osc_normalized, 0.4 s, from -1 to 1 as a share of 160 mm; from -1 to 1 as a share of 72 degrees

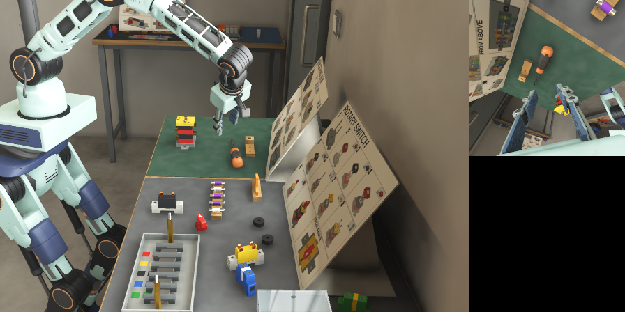R 560 124 133, -24 52 -82, -53 -78 -34, 48. Base. Camera 956 -1118 681, -25 86 -45, 96 30 2

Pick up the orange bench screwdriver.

[0.256, -0.129, -0.130, 0.000, 0.280, -0.317, 0.31, 0.000, 0.000, 0.000]
